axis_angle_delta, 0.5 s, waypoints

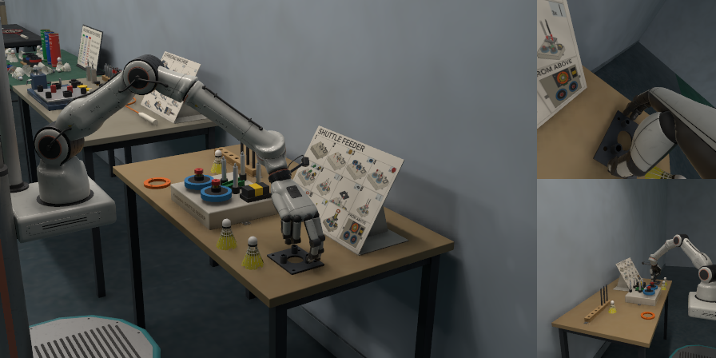R 562 -565 39, -1 1 -100, 1 -100 -1, 101, tips 21 5 177, 34 127 178, 9 128 178, -14 57 94, -30 55 84. Base. Camera -409 -1990 875, 49 80 -35, 86 -52 0

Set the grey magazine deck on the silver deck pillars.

position: 0.0 0.0 -0.7; rotation: -0.29 -0.54 -0.79 0.6; gripper: 7.6; thumb: 0.1 1.6 0.0; index: -0.1 -1.2 0.0; middle: 0.0 -1.3 0.0; ring: 0.0 0.0 -0.2; little: 0.1 0.0 -0.2
base: 0.0 0.0 0.0
